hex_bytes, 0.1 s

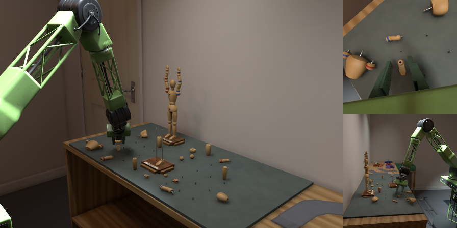R -261 600 1552, -12 79 61, 98 0 19, 38. Base. Camera 1487, 0 28 96, 100 -1 0

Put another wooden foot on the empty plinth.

7B97FB8527ED80081BBA5800800800
